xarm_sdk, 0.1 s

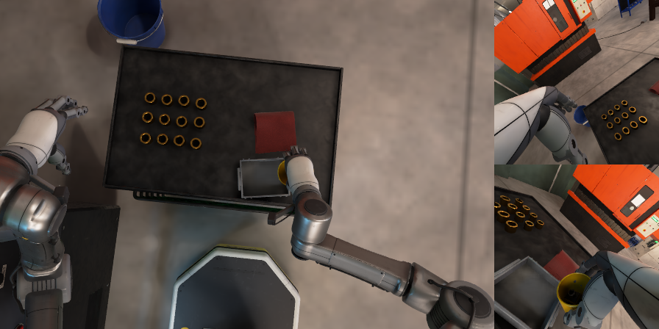R 581 -110 846, 6 -4 -100, 98 21 5, 54, tips 12 12 134, 26 81 135, 6 84 135, -11 80 131. L 575 352 1134, 0 0 -100, -100 0 0, 104, tips 9 10 133, 25 -112 135, 6 -113 135, -11 -113 131. Camera 500 8 1869, 8 0 -100, 10 -99 1
right.set_servo_cartesian([581.2, -109.5, 846.1, 177.1, 2.9, 101.9])
right.set_gripper_position(444)
right.move_thumb(12.2, 11.7, 133.9)
right.move_index(25.7, 80.5, 135.5)
right.move_middle(6.1, 83.7, 134.8)
right.move_ring(-11.3, 79.9, 131.2)
left.set_servo_cartesian([575.0, 351.7, 1133.6, 179.8, 0.1, -90.1])
left.set_gripper_position(850)
left.move_thumb(8.8, 9.9, 133.1)
left.move_index(24.9, -112.5, 134.8)
left.move_middle(6.5, -112.5, 135.3)
left.move_ring(-11.4, -113.3, 131.3)

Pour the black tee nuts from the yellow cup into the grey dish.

right.set_servo_cartesian([583.2, -105.9, 842.9, 176.9, 12.5, 104.7])
right.set_gripper_position(320)
right.move_thumb(14.2, 59.7, 119.9)
right.move_index(22.5, 54.3, 128.1)
right.move_middle(6.6, 69.2, 131.7)
right.move_ring(-11.3, 72.8, 130.3)
left.set_servo_cartesian([574.8, 351.6, 1133.6, 179.9, 0.0, -90.1])
